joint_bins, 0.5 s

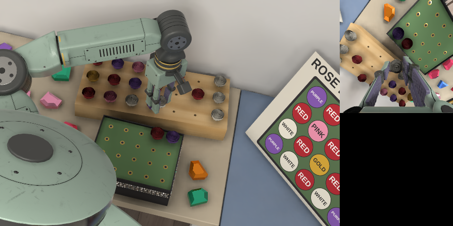R joints -67 112 74 107 65 97 68, 664 67 155, 1 0 -100, -93 38 -1, 31. Torso joints 534. Base. Camera -137 -300 1261, 56 23 -79, 54 -83 13

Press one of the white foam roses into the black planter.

102 120 118 167 126 123 119 49 128 128 128 128
